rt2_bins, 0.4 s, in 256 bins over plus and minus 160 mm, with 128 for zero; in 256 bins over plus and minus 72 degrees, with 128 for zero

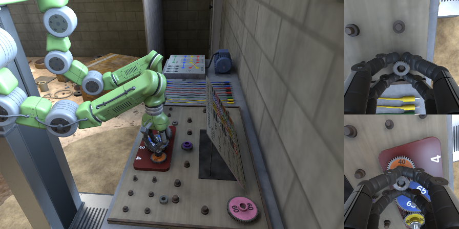R 502 -92 94, 0 0 -100, -97 25 0, 0, tips 20 -3 146, 18 6 146, -18 5 145, -18 -5 145. L 432 308 32, 0 0 -100, -100 9 0, 3, tips 19 8 147, 18 -11 146, -18 -10 147, -18 9 147. Base. Camera 653 -767 656, -11 84 -53, 99 11 -4

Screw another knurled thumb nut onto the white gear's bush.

0 128 128 128 128 128 39 255 128 128 128 128 128 128 128 128 128 128 128 128 128 129 134 128 128 128 255 128 111 119 128 149 115 128 150 114 128 107 114 128 128 128
